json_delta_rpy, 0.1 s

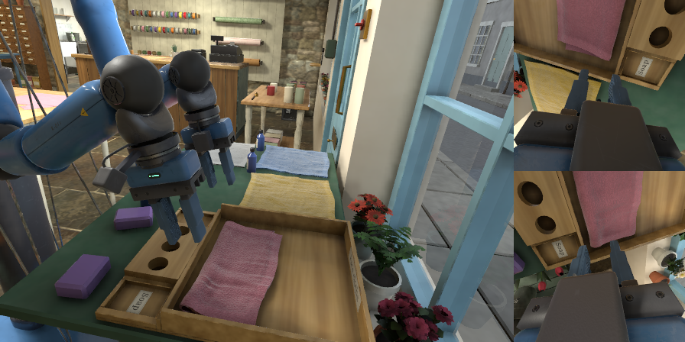R 552 -288 912, 28 -1 -96, 96 -2 28, 32. L 554 -91 912, 28 -1 -96, -96 2 -28, 32. Base. Camera 705 -648 1189, -12 91 -40, 99 16 6

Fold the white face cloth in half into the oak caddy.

{"base": {"forward": 0.0, "left": 4.6, "turn_left": 0.0}}
